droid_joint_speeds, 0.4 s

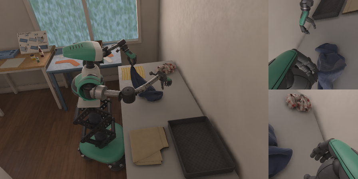R joints 97 27 -87 65 98 -55 -15, 654 -58 176, 1 1 -100, 64 77 2, 43, tips 15 19 124, 21 76 125, 4 77 125, -12 77 122, -28 79 109. L joints 61 69 -25 132 90 -86 17, 397 191 290, 0 1 -100, -78 63 1, 0, tips 16 -47 121, 22 -58 126, 5 -50 122, -12 -50 122, -28 -52 109. Torso joints 242. Base. Camera 289 -1300 1173, 6 78 -62, 99 -12 -6

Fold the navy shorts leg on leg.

[-0.01, -0.12, -0.09, 0.04, -0.05, 0.12, 0.12, 0.53, 0.000, 0.000, 0.000, 0.000, 0.000, 0.000, 0.000, 0.000, 0.000, 0.000, 0.000, 0.000, 0.000, 0.000, 0.000, -0.70, 1.08, 0.18, 0.38, 0.24, 1.03, -0.03, 1.00, 0.000, 0.000, 0.000, 0.000, 0.000, 0.000, 0.000, 0.000, 0.000, 0.000, 0.000, 0.000, 0.000, 0.000, 0.000, 0.002, 0.000, 0.000, 0.000]
